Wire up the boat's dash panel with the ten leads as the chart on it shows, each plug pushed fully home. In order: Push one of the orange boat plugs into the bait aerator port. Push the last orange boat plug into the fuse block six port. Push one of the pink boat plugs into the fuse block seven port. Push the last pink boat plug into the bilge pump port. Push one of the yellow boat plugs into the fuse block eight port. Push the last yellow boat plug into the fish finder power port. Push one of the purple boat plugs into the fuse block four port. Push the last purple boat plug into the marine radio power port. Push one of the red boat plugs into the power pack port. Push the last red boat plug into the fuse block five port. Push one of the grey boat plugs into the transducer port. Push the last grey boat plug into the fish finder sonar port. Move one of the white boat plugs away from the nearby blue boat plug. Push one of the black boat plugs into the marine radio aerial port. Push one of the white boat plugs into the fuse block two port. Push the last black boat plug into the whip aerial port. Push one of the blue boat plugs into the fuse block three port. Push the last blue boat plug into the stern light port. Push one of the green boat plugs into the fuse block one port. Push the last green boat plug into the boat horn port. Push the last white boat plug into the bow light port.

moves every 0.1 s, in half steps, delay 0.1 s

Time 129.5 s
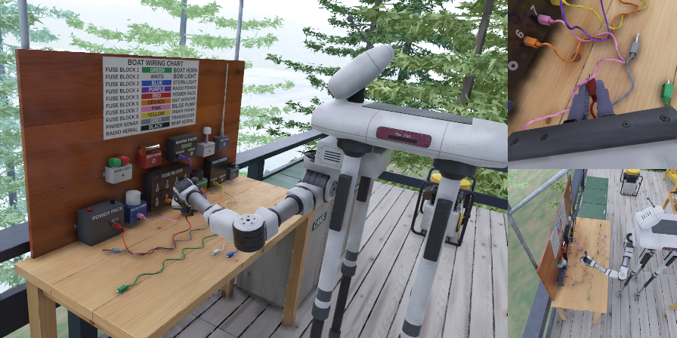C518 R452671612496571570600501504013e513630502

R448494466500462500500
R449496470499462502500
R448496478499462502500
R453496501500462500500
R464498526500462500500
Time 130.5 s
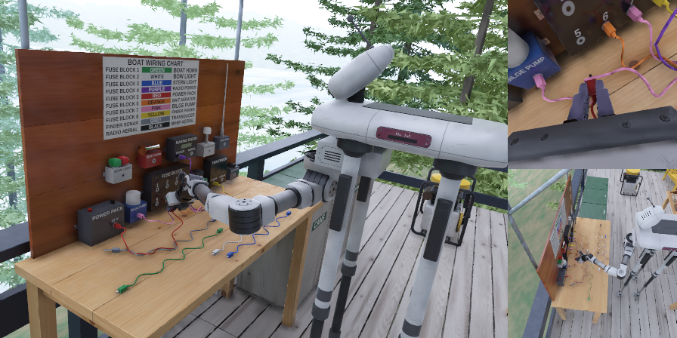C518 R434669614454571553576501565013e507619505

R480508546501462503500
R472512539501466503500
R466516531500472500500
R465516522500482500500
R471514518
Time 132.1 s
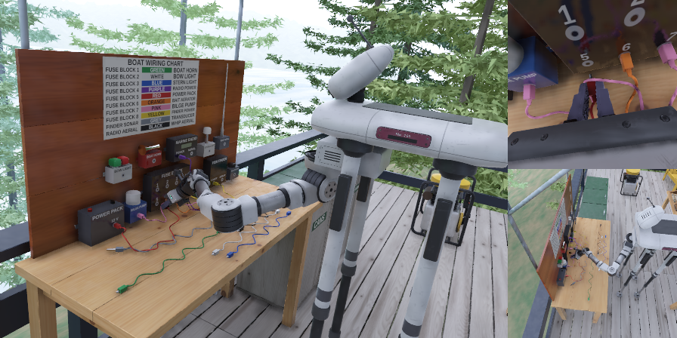C518 R425673626440572534550501587013e495627523

R529504484481500468500
R530504485481500468500
R530502487481500468500
R530500485481500468500
R530500485481500468500
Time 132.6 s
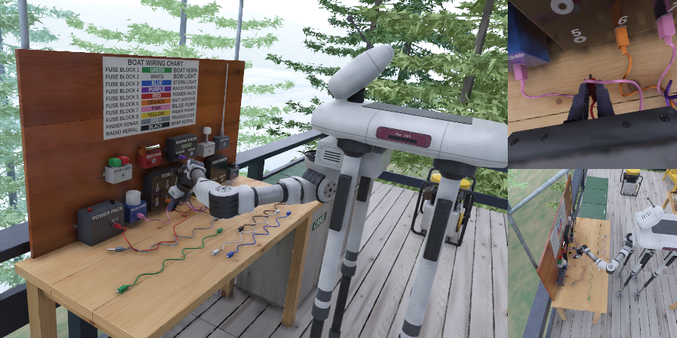C518 R433674622464591520550501587013e490617529

R530502485481500468500
R530500485481500468500
R529498484482500471500
R528498486487500477500
R518500491492500485500
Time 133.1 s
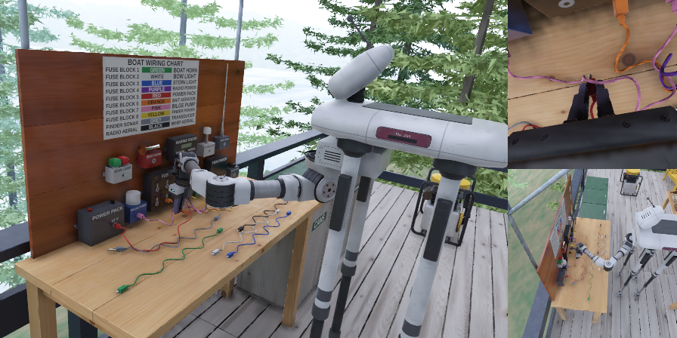C518 R440674618488599506550501586013e487613535

hold
hold
hold
hold
R511492493494500492500
R524484485491500484500
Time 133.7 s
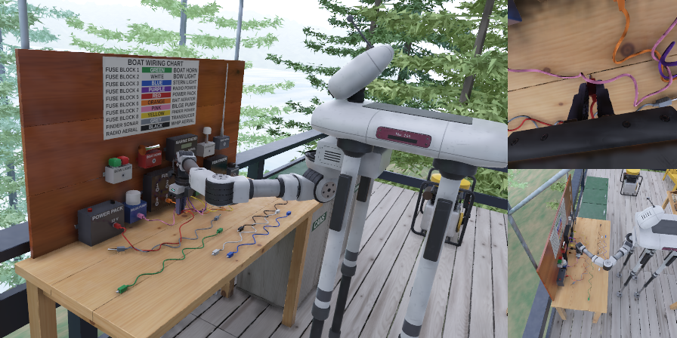C518 R443674617495600502550500586013e487613536

R531474483487500481500
R529468484488500479500
R525462487488500479500
R521460488487500481500
R516460491492500487500
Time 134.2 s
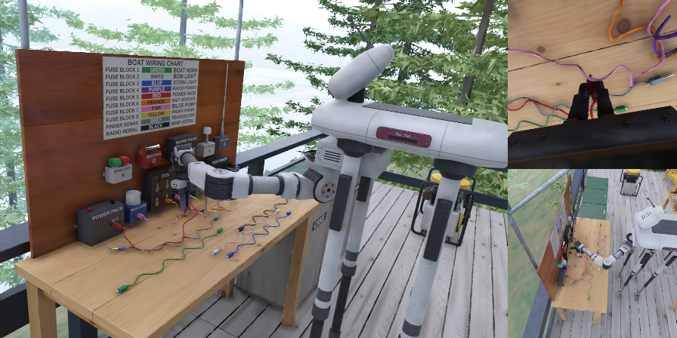C518 R450666613513599492550501586013e486607540

R513464494e501468503
R508476496
hold
hold
hold
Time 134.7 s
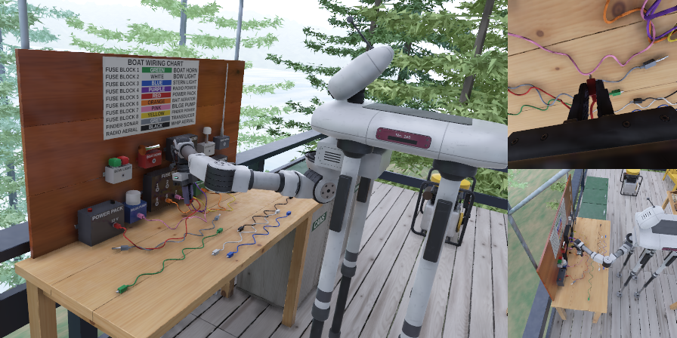C518 R452660612517598489550501586013e486603540

hold
hold
hold
hold
hold
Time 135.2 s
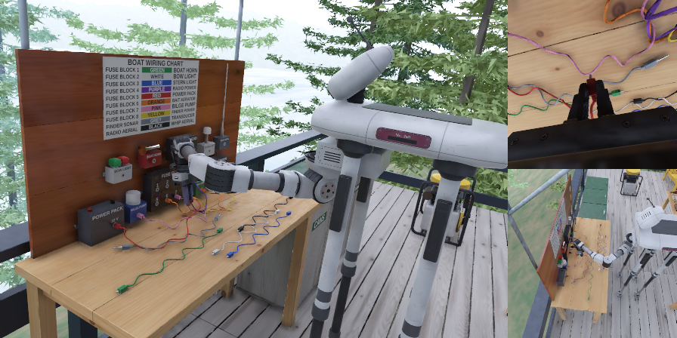C518 R452660612517598489550501587013e486603540

hold
hold
hold
R493512502505500510500
R484524503512500521500
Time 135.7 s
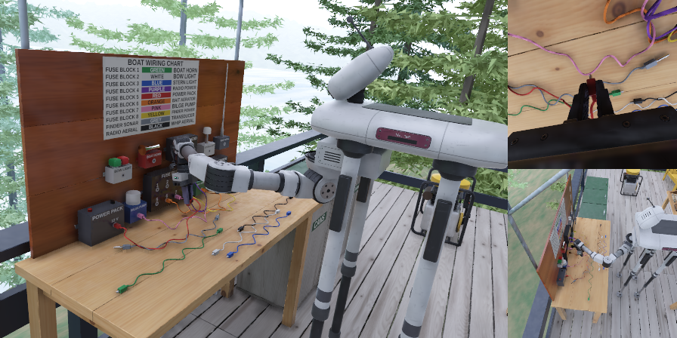C518 R452660612516598490550501587013e486603540

R477530505516500529500
R474526508517500531500
R471522511519500532500
R470520513519500532500
R469518517519500532500
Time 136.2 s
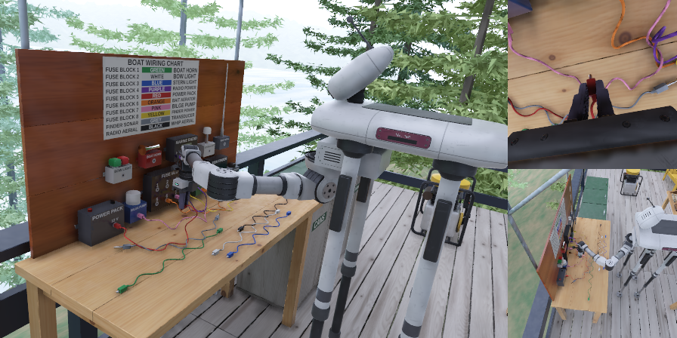C518 R445667614491599504550501587013e489606531

R467514516519500532500
R465512518519500532500
R466510518519500532500
R466508518519500532500
R466506518519500532500
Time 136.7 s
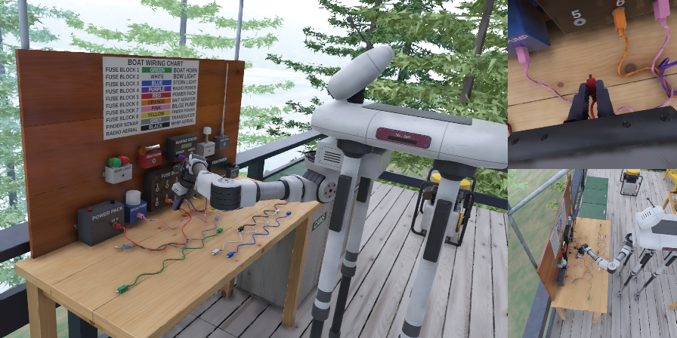C518 R437670619463591520550501587013e492611525

R466506518519500532500
R466504518519500532500
R468504519516500527500
R469504517513500523500
R471506518508500515500
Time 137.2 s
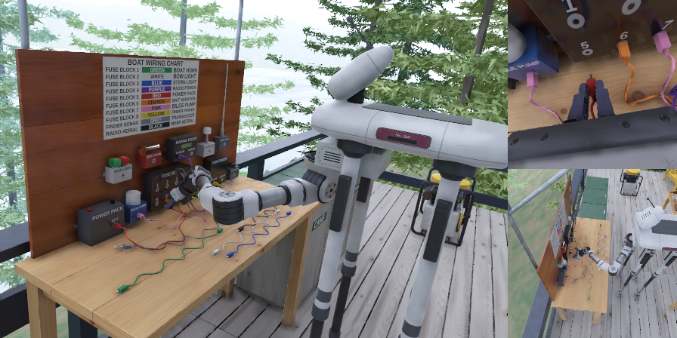C518 R428671624442574533550501587013e495621521

R474508514
R484506509
hold
hold
hold
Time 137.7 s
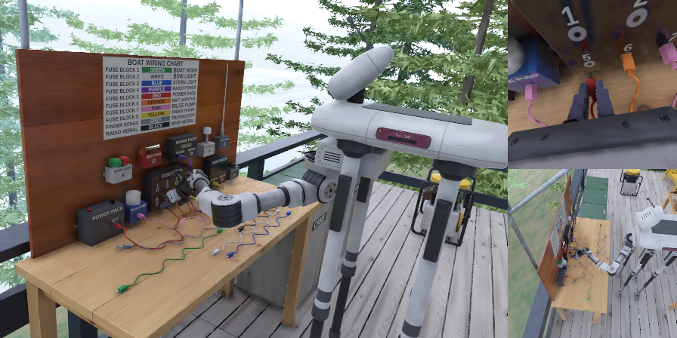C518 R424673626438570535550501587013e494624523

hold
R491498508503502499500
R483498513
R482498515
R484500511
R487498508
